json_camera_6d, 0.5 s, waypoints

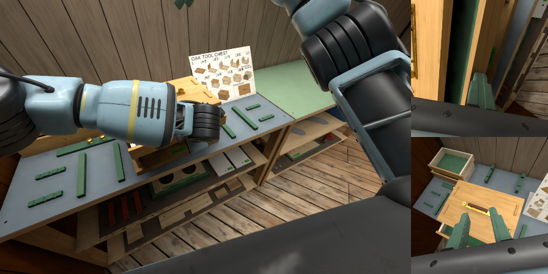R -54 -350 415, -61 28 74, 46 -63 63, 34. L -68 -5 536, -31 11 94, 36 93 1, 0. Base. Head -14 45. Camera 579, 0 -71 -71
{"right": {"position": [-0.054, -0.350, 0.415], "rotation": [-0.642, -0.723, -0.256, 0.460, -0.630, 0.626], "gripper": 0.034}, "left": {"position": [-0.068, -0.005, 0.536], "rotation": [0.880, -0.343, 0.329, 0.358, 0.934, 0.015], "gripper": 0.000}, "base": [0.000, 0.000, 0.000], "head": [-0.252, 0.786]}

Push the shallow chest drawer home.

{"right": {"position": [-0.054, -0.350, 0.415], "rotation": [-0.642, -0.723, -0.256, 0.460, -0.630, 0.626], "gripper": 0.034}, "left": {"position": [-0.093, -0.036, 0.568], "rotation": [0.879, -0.341, 0.332, 0.355, 0.935, 0.021], "gripper": 0.000}, "base": [0.000, 0.000, 0.000], "head": [-0.250, 0.786]}
